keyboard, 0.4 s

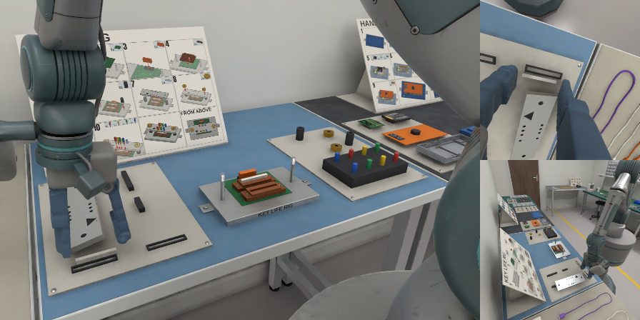R -233 355 423, -12 99 -6, -88 -14 -46, 63. Base. Camera 396, 1 45 89, 100 -2 0

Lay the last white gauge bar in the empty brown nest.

> f20 w1
